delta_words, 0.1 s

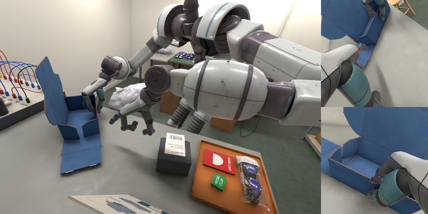R -301 442 652, 12 97 -23, -87 0 -49, 0, tips 24 48 153, 33 66 154, 6 64 153. L -58 389 434, 12 98 -15, 95 -16 -28, 72, tips 24 -23 134, 38 -177 119, 8 -54 93. Base. Camera 491, 5 51 86, 100 -9 0

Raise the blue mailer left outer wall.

R right 0 tipaway 0t500529488i496481491m501492497 L left 7 down 18 near 12 tipnear 1 cw 1 tipleft 1 open 1t500500500i500500500m500500500 B500500500
